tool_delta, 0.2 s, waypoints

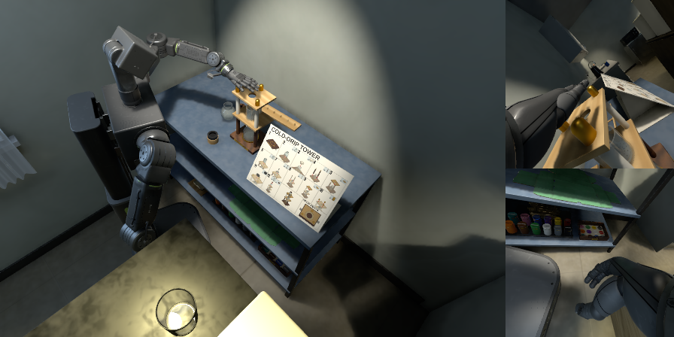R -262 1476 571, -32 91 25, 95 30 13, 34, tips 12 16 105, 20 63 105, 6 62 105, -8 34 55, -18 33 50. L -8 881 1150, 38 88 -27, -72 47 52, 25, tips 48 -87 62, 22 -120 82, 3 -128 85, -15 -121 81, -34 -103 71. Base. Camera 1952, 3 78 63, 100 -4 0

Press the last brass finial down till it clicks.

R500499500500500500499t500500500i500499500r500500500l500500500 L469459502501505509499t499499500i500499500l500500501 B500500500
